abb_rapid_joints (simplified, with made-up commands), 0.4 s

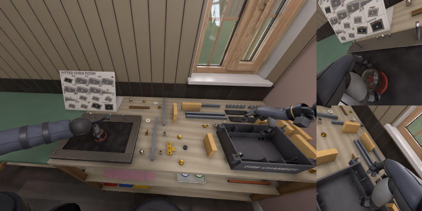R joints 54 81 -50 101 97 -60 -20, 508 -401 185, 0 0 -100, 82 57 0, 63, tips 15 8 124, 23 86 126, 6 86 125, -10 40 66, -21 39 60. L joints 75 83 -101 126 34 -73 101, 431 413 61, 0 -1 -100, -74 -67 0, 69, tips 15 -5 124, 24 -89 126, 6 -89 125, -10 -40 66, -21 -39 60. Torso joints 662. Base. Head 8 42. Camera 133 12 600, 73 11 -67, 14 -99 0
T_ROB_R: MoveAbsJ [53.7,80.9,-49.6,101.0,97.3,-60.4,-19.7], v10, fine, tool0;
T_ROB_R: g_MoveTo 63.0;
T_ROB_R: Set_thumb [14.8,7.7,124.3];
T_ROB_R: Set_index [23.4,85.7,125.5];
T_ROB_R: Set_middle [6.2,85.7,125.3];
T_ROB_R: Set_ring [-10.2,40.1,65.8];
T_ROB_R: Set_little [-21.4,39.4,59.6];
T_ROB_L: MoveAbsJ [75.3,83.1,-100.6,125.8,34.3,-73.4,100.5], v10, fine, tool0;
T_ROB_L: g_MoveTo 68.7;
T_ROB_L: Set_thumb [15.3,-5.1,124.5];
T_ROB_L: Set_index [23.7,-88.8,125.8];
T_ROB_L: Set_middle [5.8,-88.7,125.5];
T_ROB_L: Set_ring [-9.7,-40.0,65.8];
T_ROB_L: Set_little [-21.0,-38.8,60.0];
Set_torso [661.6];
Set_base [0.0,0.0,0.0];
Set_head [8.2,42.1];

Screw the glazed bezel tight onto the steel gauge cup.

T_ROB_R: MoveAbsJ [53.8,81.0,-49.5,101.0,97.3,-60.6,-19.7], v10, fine, tool0;
T_ROB_R: g_MoveTo 63.3;
T_ROB_R: Set_thumb [14.8,7.3,124.3];
T_ROB_R: Set_middle [6.1,85.9,125.3];
T_ROB_R: Set_ring [-10.2,40.0,65.8];
T_ROB_R: Set_little [-21.1,39.5,59.6];
T_ROB_L: MoveAbsJ [75.2,67.8,-95.9,115.1,53.1,-103.7,140.9], v200, fine, tool0;
T_ROB_L: g_MoveTo 68.5;
T_ROB_L: Set_thumb [15.2,-4.9,124.5];
T_ROB_L: Set_index [23.7,-89.5,125.7];
T_ROB_L: Set_middle [5.7,-88.0,125.5];
T_ROB_L: Set_ring [-9.7,-40.0,66.0];
T_ROB_L: Set_little [-20.7,-38.7,59.9];
Set_torso [660.5];
